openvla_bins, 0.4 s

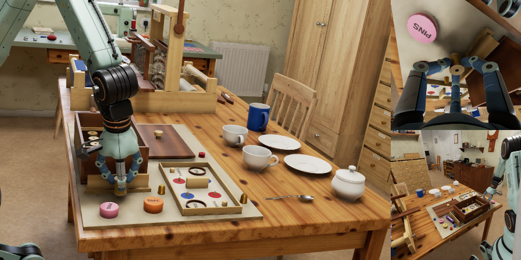R -175 120 1060, -4 85 52, -20 -52 83, 23, tips 0 -19 146, 18 10 146, -17 9 145. Base. Camera 524, 12 -94 -31

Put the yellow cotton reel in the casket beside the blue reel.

130 62 131 127 111 123 15 128 128 128 128 128 128 128 128 128 128 128 128
